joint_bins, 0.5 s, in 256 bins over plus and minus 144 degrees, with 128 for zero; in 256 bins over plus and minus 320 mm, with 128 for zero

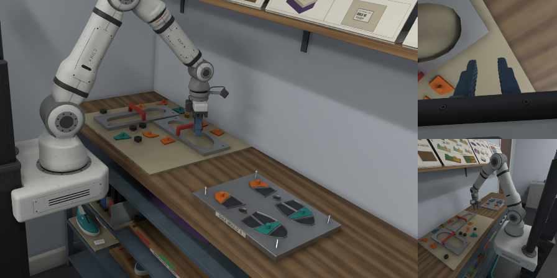R joints 10 21 116 -1 42 19, 514 -84 108, 2 -1 -100, -48 -88 0, 28. Torso joints 508. Base. Camera -442 -1271 763, 59 69 -41, 78 -62 9

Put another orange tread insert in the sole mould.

115 129 131 129 125 115 65 128 128 128 128
